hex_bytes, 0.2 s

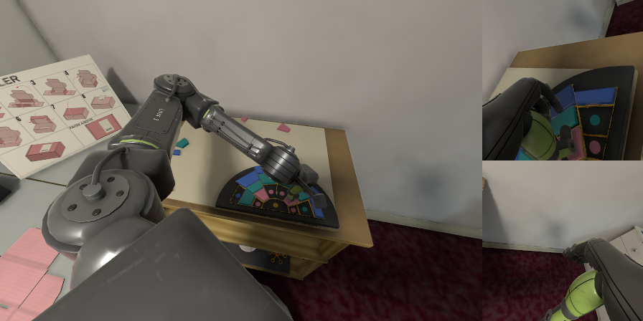R 495 279 134, 0 100 0, 70 0 72, 96, tips 15 -12 123, 21 106 124, 4 106 125, -13 107 122, -28 104 102. L 179 499 298, 1 100 -1, -83 0 -56, 11, tips 18 -28 107, 18 -64 108, 7 -45 62, -10 -43 56, -22 -42 51. Base. Head 44 49. Camera 536, 0 75 66, 100 0 0

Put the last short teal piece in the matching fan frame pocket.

8008008008008008000008008008008008008008008008008008008008008008007FF7FA806800800800DC47F784D8147F47B9814800800800800800800800800800800800800800800
